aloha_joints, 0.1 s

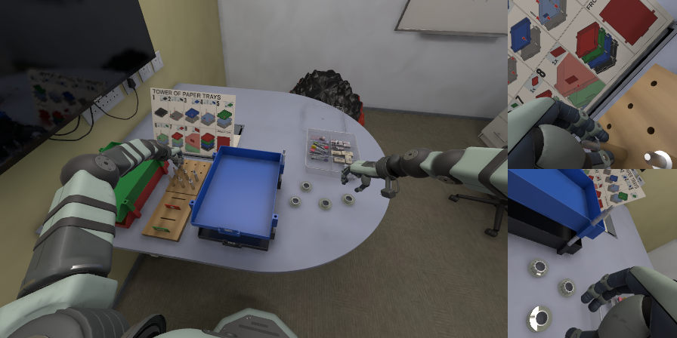R joints 133 29 10 94 -7 -22 -63, 563 -223 202, -1 0 -100, 67 74 -1, 29, tips 13 18 104, 20 60 106, 6 60 105, -9 34 55. L joints 95 38 28 47 9 -15 -43, 656 452 72, 1 0 -100, -99 -11 -1, 9, tips 13 -28 105, 20 -48 106, 5 -50 105, -9 -34 55. Torso joints 727. Base. Camera 133 15 708, 65 12 -75, 19 -98 0
[1.659, 0.657, 0.490, 0.815, 0.159, -0.267, -0.749, 0.11, 0.013, -0.028, 0.105, 0.020, -0.048, 0.106, 0.005, -0.050, 0.105, -0.009, -0.034, 0.055, 2.321, 0.503, 0.172, 1.634, -0.129, -0.389, -1.103, 0.36, 0.013, 0.018, 0.104, 0.020, 0.060, 0.106, 0.006, 0.060, 0.105, -0.009, 0.034, 0.055, 0.727, 0.000, 0.000, 0.000]

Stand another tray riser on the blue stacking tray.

[1.775, 0.680, 0.460, 0.915, 0.207, -0.256, -0.759, 0.00, 0.014, -0.035, 0.102, 0.019, -0.043, 0.104, 0.005, -0.048, 0.103, -0.009, -0.034, 0.053, 2.322, 0.504, 0.171, 1.637, -0.129, -0.388, -1.104, 0.37, 0.013, 0.019, 0.105, 0.020, 0.061, 0.106, 0.006, 0.060, 0.105, -0.009, 0.034, 0.055, 0.727, 0.000, 0.000, 0.000]
